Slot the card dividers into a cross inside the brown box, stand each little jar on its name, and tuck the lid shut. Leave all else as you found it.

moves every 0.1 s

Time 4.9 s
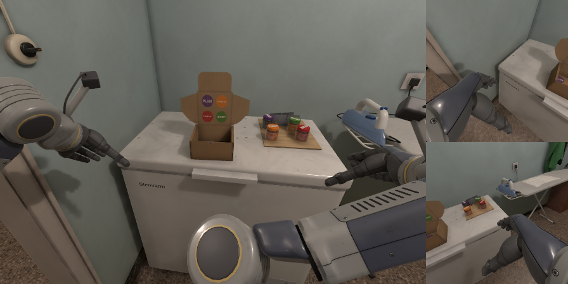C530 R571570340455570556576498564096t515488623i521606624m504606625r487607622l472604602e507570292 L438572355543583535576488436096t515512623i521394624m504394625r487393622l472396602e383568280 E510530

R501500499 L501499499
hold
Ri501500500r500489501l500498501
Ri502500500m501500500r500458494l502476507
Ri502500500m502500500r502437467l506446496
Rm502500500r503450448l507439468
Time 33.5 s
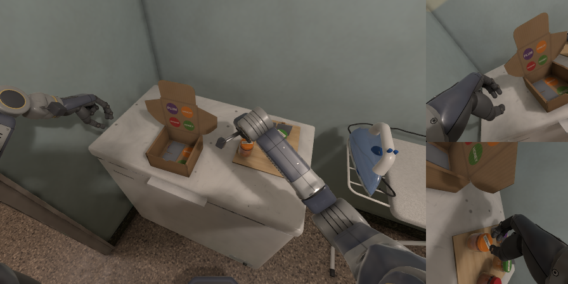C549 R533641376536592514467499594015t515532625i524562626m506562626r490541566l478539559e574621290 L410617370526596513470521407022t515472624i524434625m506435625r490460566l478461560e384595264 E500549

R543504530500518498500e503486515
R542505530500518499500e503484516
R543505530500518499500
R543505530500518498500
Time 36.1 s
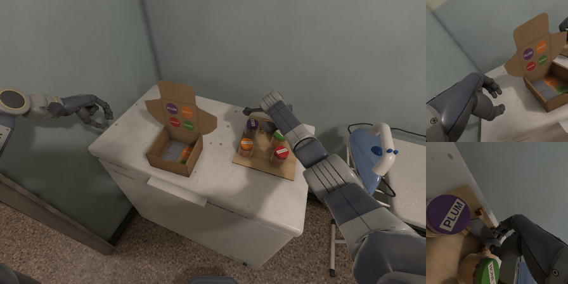C549 R572655404541591489525500597015t515532625i524562626m506562626r490541566l478539559e567603308 L410618369526596513470521407022t515472624i524434625m506435625r490460566l478461560e384595264 E500549

R500499498i500494500m500494500
Rt500506500i500494500m500494500
Rt500505500i500493500m500494500
Rt500505500m500494500
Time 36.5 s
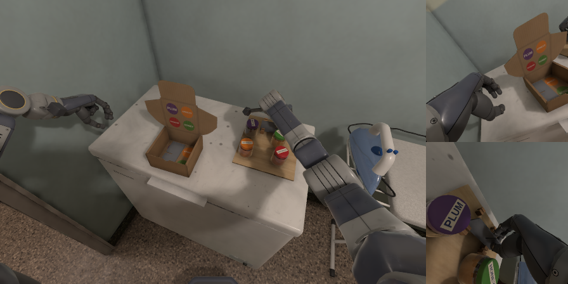C549 R572655404541591489525500597002t515538625i524555626m506555626r490541566l478539559e567603308 L410618369526596513470521407022t515472624i524434625m506435625r490460566l478461560e384595264 E500549

Rm500495499
Rt501508497i499495498m500497498
Rt501516493i498492496m499494495r500500497l501500497
Rt502522490i497490495m499492494
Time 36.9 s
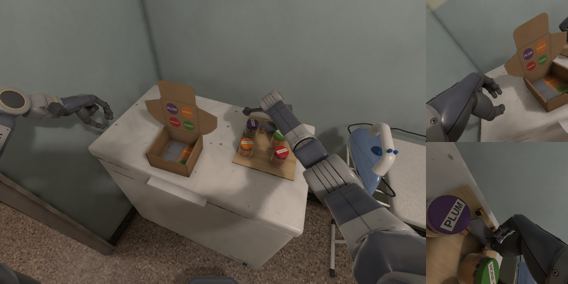C549 R572655404541591489525500597000t515539625i524553626m506553625r490541565l478539559e567603308 L410618369526596513470521407022t515472624i524434625m506435625r490460566l478461560e384595264 E500549

Rt502520491r500500497
Rt502519492i497489495m499491495r500500497l501501498
Rl501501498
Rr500500497l500500498
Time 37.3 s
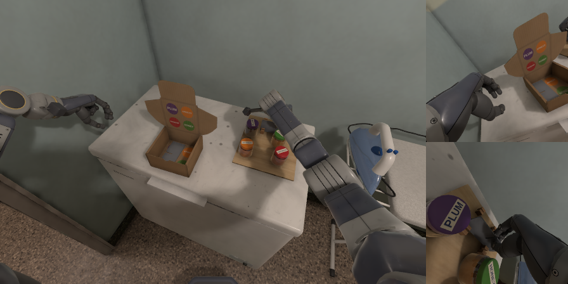C549 R572655404541591489525500597000t515540624i525553626m505553625r491541561l479540555e567603308 L410618369526596513470521407022t515472624i524434625m506435625r490460566l478461560e384595264 E500549

R501498499m500491496r500500497l500500498 L502499498t500499500
R501493499 L504499498499500499500i500502500
R501486498r499501497l500501498 L506499497499500497500
R501477498 L511499495498499494500i500501500
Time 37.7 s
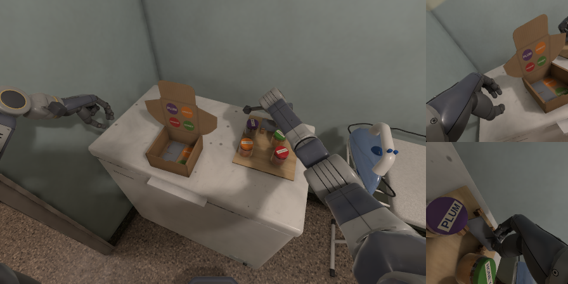C549 R572652404541591489525500597000t515540624i525553625m506553625r490541558l479540553e568603308 L411618369528595513471521407020t515471624i524436625m506435625r490460566l478461560e384595264 E500549

R500469498 L515500493497498492500
R499465497501500502500i496489496r500501499l500501499 L517500493497498491500
R496467493501499504500e509495502 L517499493497499490500
R489474486501499508500e511502496 L518500493496499489500
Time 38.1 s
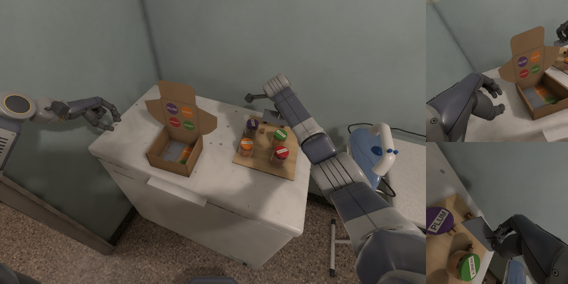C549 R571638403538592491524500597000t515540624i524553626m506553625r490542556l478542551e571601308 L419618366541591509476520405020t515471624i524436625m506435625r490460566l478461560e386599263 E500549

R483480480501499513500e510509491 L518500493496498490500
R479484475501498516500e508514488 L518500493497498490500
R476486473502498518500e506516486 L517500492497498490500
R475487472502498519500 L517500492497498490500
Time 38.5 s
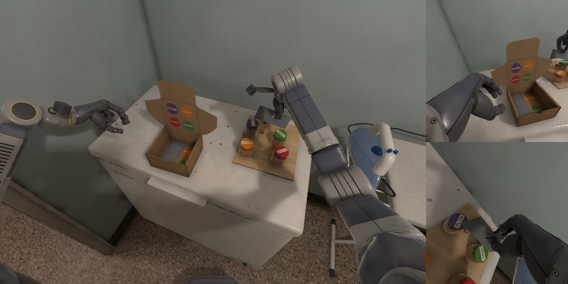C549 R561631393517598494521502598000t515540624i523553626m506553625r490542556l478542551e576607303 L427618364555584506482519403020t515471624i524436625m506435625r490460566l478461560e388603261 E500549

R475487473502498519500 L518500493497499490500
R476488473502498518500 L518501493496499490500
R475488473502498518500 L518501493496498490500e504508497
R475488473502498519500 L518501493497498490500
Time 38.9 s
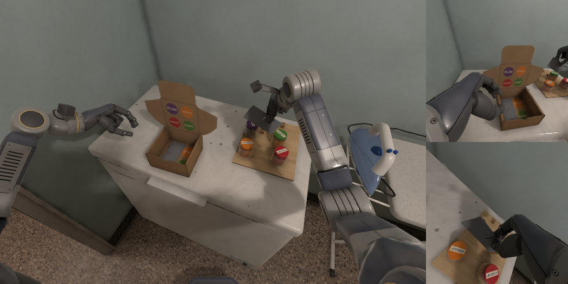C549 R548625382489599497517504598000t515540624i523553626m506553625r490542556l478542551e576615296 L435618361567574503487516402020t515471624i524436625m506435625r490460566l478461560e390607260 E500549

R476488473502498519500 L517500493497499490500
R476488473502498519500 L517500493497499490500
R475488473502498518500 L518501493497498490500
R475489473502497518500 L518501492496498490500
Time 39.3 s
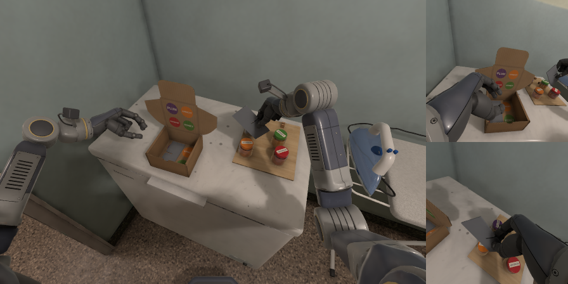C549 R536619370462592500513505599000t515540624i523553626m506553625r490542556l478542551e573623289 L443618359578563502492513401020t515471624i524436625m506435625r490460566l478461560e394613258 E500549

R474489474502497519500 L518500492496498491500
R473492477502498519500 L518501493497498491500
R471497480502498518500 L518501493497499490500e509510495
R468502485502498518500 L518501493497499490500e509509494
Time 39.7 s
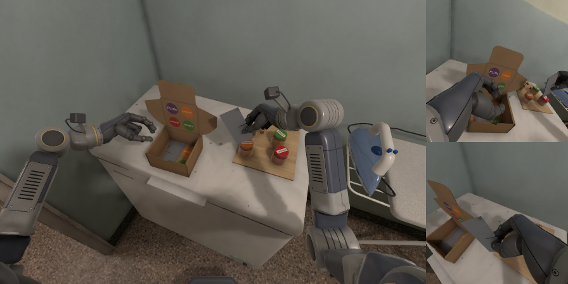C549 R523616360438578500508505600000t515540624i523553626m506553625r490542556l478542551e568630279 L451618356586551501496509400020t515471624i524436625m506435625r490460566l478461560e398618255 E500549

R465506490502497518500 L517501493497498490500e511511494
R463509492502497519500 L518501492496498490500
R463510493502498519500 L518501492496498490500
R464509492503499518500 L518501493497499490500
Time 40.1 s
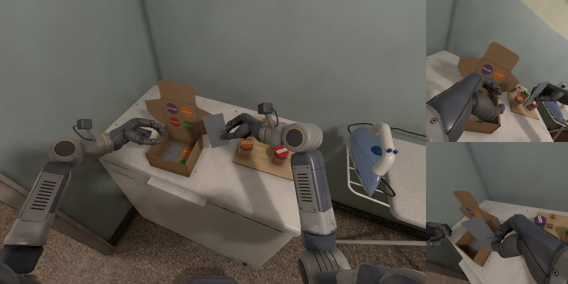C549 R506619356418557499502504600000t515540624i523553626m506553625r490542556l478542551e562635268 L459618353593537501500504400020t515471624i524436625m506435625r490460566l478461560e404623252 E500549

R464509492503498518500 L517501493497499491500
R464509493503498518500 L513501494498499493500
R466509493502498517500 L508500496499499496500
R474507494502499513500 L504500498
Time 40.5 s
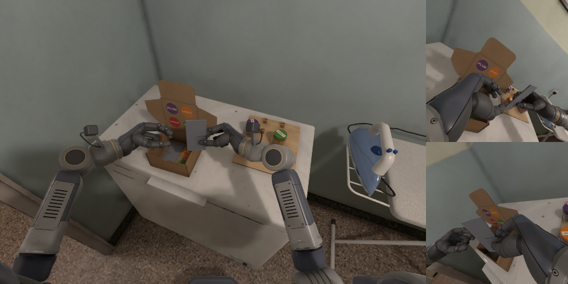C549 R490622353406534498498501600000t515540624i523553626m506553625r490542556l478542551e558638259 L465618352596527502502501400020t515471624i524436625m506435625r490460566l478461560e409627249 E500549

R484504496501500509500
R493502498 L501500499500500500500
hold
hold
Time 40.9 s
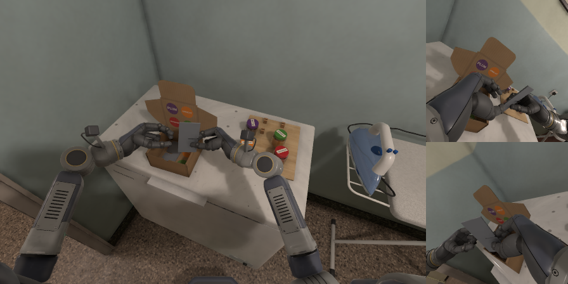C549 R485623352404526498498500600000t515540624i523553626m506553625r490542556l478542551e558638257 L465618352596526502502500400020t515471624i524436625m506435625r490460566l478461560e409627249 E500549

R501499499
hold
L503501497499498499500
L506503496498496499500
L511504495498494499500e508506489
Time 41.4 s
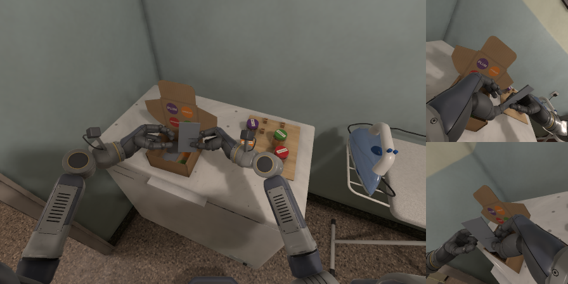C549 R485623352404526498498500600000t515540624i523553626m506553625r490542556l478542551e558638257 L466619351597525504505499400020t515471624i524436625m506435625r490460566l478461560e411629247 E500549

L514505495498493499500
L514504497498495499500
L514503499
L511502500
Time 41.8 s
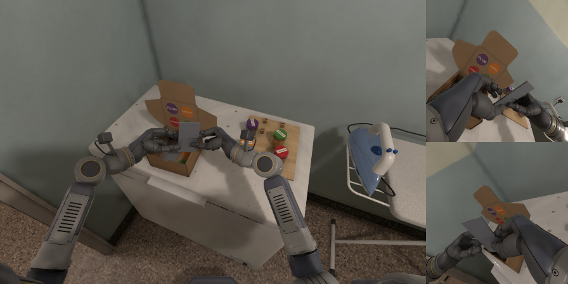C549 R485623352404526498498500600000t515540624i523553626m506553625r490542556l478542551e558638257 L472621351596524511512496401020t515471624i524436625m506435625r490460566l478461560e415631245 E500549

L508501500
hold
hold
Lt500496500i500504500m500504500
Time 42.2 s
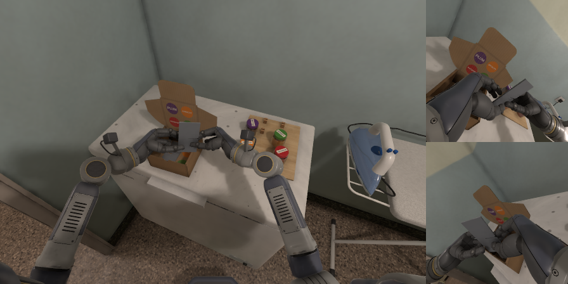C549 R485623352404526498498500600000t515540624i523553626m506553625r490542556l478542551e558638257 L474622351596524510512496401020t515471624i524436625m506435625r490460566l478461560e415631245 E500549

Lt500495500i500505500m500505500
Lt500495500i500505500m500505500
L501500499t500495500i500505500m500505500
Lt500495500i500505500m500505500
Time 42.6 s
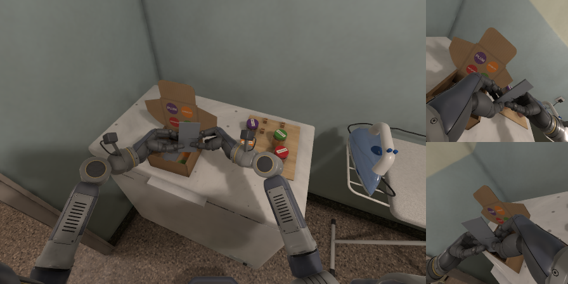C549 R485623352404526498498500600000t515540624i523553626m506553625r490542556l478542551e558638257 L474622351596524510512496401009t515465625i524441625m506441626r490460566l478461560e415631245 E500549

Lt500495500i500505500m500505500
Lt500495500i500505500m500505500
Lt500495500i500505500m500505500
Lt500495498i499502499m500502498l500500499
